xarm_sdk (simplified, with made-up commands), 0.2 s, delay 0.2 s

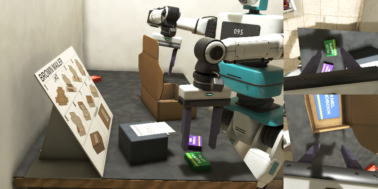R 378 -223 973, 9 -9 -99, 84 -53 13, 78. L 622 332 910, 0 0 -100, 96 -29 0, 70. Camera 1147 877 1282, -50 -81 -30, -86 51 4
right.set_servo_cartesian([378.2, -222.6, 973.3, 172.5, 1.7, 57.6])
right.set_gripper_position(515)
left.set_servo_cartesian([621.8, 332.2, 910.5, 179.8, 0.1, 73.0])
left.set_gripper_position(465)

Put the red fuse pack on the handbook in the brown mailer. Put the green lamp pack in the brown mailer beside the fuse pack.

right.set_servo_cartesian([415.2, -333.6, 972.5, 174.3, -1.2, 47.0])
left.set_servo_cartesian([621.9, 331.8, 910.5, 179.8, 0.1, 73.0])
